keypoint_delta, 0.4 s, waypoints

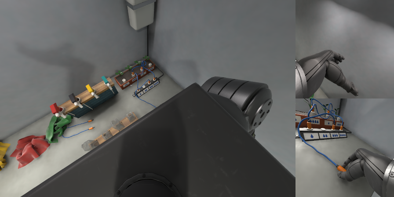R 90 770 257, -38 91 18, 32 -5 95, 6, tips 14 25 105, 13 51 105, 5 36 62, -8 33 55, -18 33 50. L -447 73 101, 3 30 95, 100 3 -5, 81, tips 13 10 103, 18 -89 104, 3 -89 105, -11 -90 102, -24 -88 86. Base. Head -34 66. Camera 783, 0 91 41, 100 0 0

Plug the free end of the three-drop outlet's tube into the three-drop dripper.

R500491501502500508498501496t500511497i502489497m500500498r500501498l501500498 L500500502500500499500500499 B500500500
